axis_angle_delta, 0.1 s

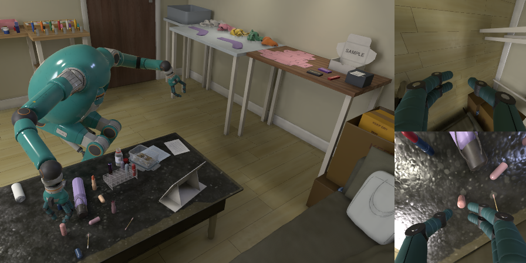R 295 -764 509, -3 -2 -100, 100 9 -3, 27, tips 0 -23 146, 12 22 147, -12 22 147. L 560 414 575, 47 19 -86, 67 56 48, 27, tips 0 23 145, 12 -21 146, -12 -21 146. Base. Camera 896 -1522 1438, -9 85 -51, 99 14 6

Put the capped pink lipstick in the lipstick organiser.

right position: 0.0 0.0 -1.5; rotation: 0.49 -0.53 0.69 4.5; gripper: 2.8; thumb: 0.0 0.0 0.0; index: 0.0 -0.1 0.0; middle: 0.0 0.0 0.0
left position: 0.0 0.0 0.0; gripper: 2.8; thumb: 0.0 0.1 -0.1; index: 0.0 0.0 0.0; middle: 0.0 0.0 0.0
base: 0.0 0.0 0.0
